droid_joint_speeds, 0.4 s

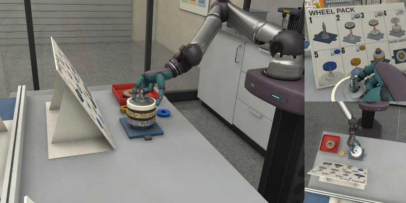R joints 81 76 73 123 25 -33 -47, 559 -86 109, 47 49 -74, 81 -56 14, 45, tips 16 5 124, 15 86 125, 6 45 63, -10 43 56, -22 42 51. Torso joints 717. Base. Camera 936 792 504, -38 -84 -39, -92 40 5

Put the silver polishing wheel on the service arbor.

[0.00, 0.04, -0.01, 0.00, -0.03, 0.00, 0.00, 0.69, 0.000, 0.000, 0.000, 0.000, 0.000, 0.000, 0.000, 0.000, 0.000, 0.000, 0.000, 0.000, 0.000, 0.000, 0.000, 0.000, 0.000, 0.000, 0.000]
